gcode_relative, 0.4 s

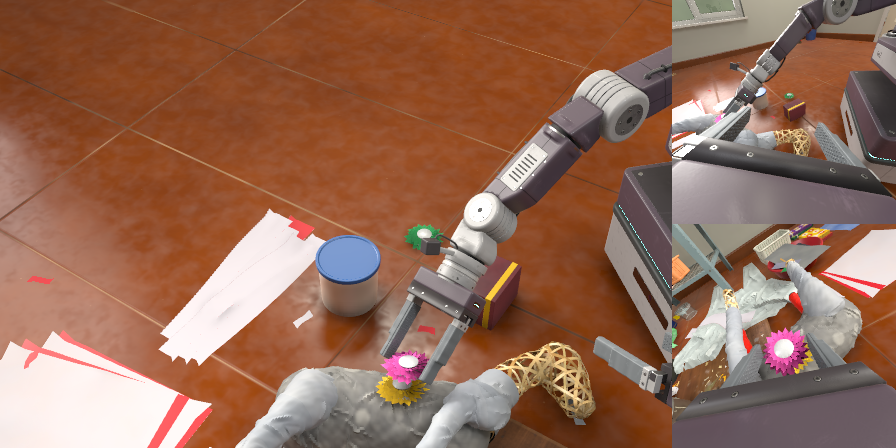R 697 131 199, 62 53 -57, 53 -83 -20, 76. L 411 270 342, 26 -89 -38, -94 -14 -31, 110. Camera 905 930 1287, -10 -72 -69, -98 17 -4

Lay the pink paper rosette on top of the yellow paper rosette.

T1 G91 G1 X8.3 Y5.6 Z-17.2 A0.0 B0.0 C0.0 S73.8
